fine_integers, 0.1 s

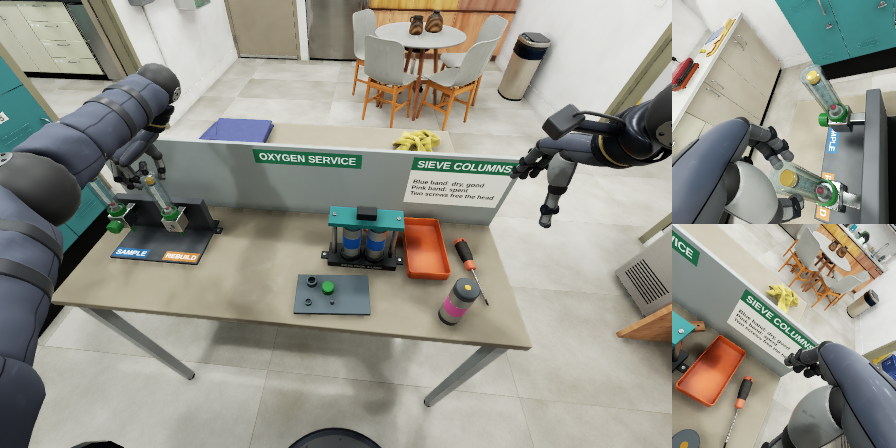R 504 -290 1202, 0 0 -100, 100 0 0, 96, tips 15 -12 123, 21 106 124, 4 106 125, -13 107 122, -28 104 102. L 610 485 1100, 0 0 -100, 62 -79 0, 35, tips 15 -22 124, 24 -72 125, 6 -72 125, -10 -40 66, -21 -39 59. Base. Camera 129 6 1514, 67 5 -74, 8 -100 0
50369,-28960,120246,-22209,-22212,11,9600,1495,-1203,12307,2111,10564,12424,395,10633,12533,-1254,10668,12163,-2815,10436,10223,61024,48523,110023,-29663,-10251,-26,3477,1491,-2215,12439,2417,-7230,12497,614,-7153,12514,-1010,-3983,6573,-2121,-3948,5948,0,0,0

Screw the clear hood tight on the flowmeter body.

50375,-28967,120245,-22210,-22214,8,9600,1492,-1201,12307,2112,10562,12425,393,10631,12533,-1256,10666,12164,-2816,10434,10224,61050,48579,110003,-29702,-10142,-25,2771,1490,-2362,12439,2417,-6820,12498,615,-6760,12503,-1029,-3997,6490,-2173,-3935,5908,-16,-1,1
